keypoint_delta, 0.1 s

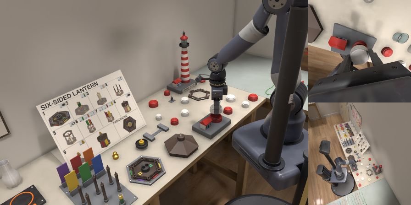R 230 676 1029, 0 100 -1, 18 1 98, 56. Base. Camera 772, -4 52 85, 100 8 0

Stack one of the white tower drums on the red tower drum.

R500506500501501509497500490 B500500500
